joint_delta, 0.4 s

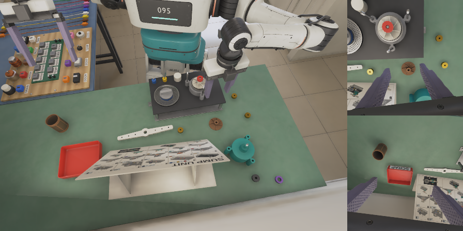R joints 151 75 -112 117 -72 90 -154, 418 -321 1124, 46 14 -88, -30 95 0, 128. L joints 100 58 -78 122 -74 104 -87, 360 236 985, -1 0 -100, -44 90 0, 68. Torso joints 304. Base. Camera 769 166 1572, -43 -11 -90, -18 98 -3

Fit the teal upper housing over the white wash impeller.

R500499500500500500500500 L441525472367399469384518 B500500500
